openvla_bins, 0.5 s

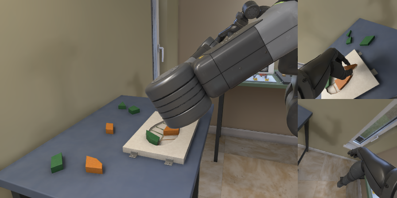R 404 -260 1108, 3 94 33, -76 -19 62, 96, tips 15 -12 123, 21 106 124, 4 106 125, -13 107 122, -28 104 102. L 96 21 743, -1 94 35, 90 16 -41, 6, tips 15 -30 125, 16 -56 126, 6 -45 63, -11 -43 56, -22 -42 51. Camera 1201, -3 -94 -33

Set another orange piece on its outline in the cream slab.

128 128 128 128 128 128 255 128 128 128 128 128 128 128 128 128 128 128 128 128 128 128 125 142 124 127 70 108 0 128 128 128 128 128 128 128 128 128 128 128 128 128 128 128
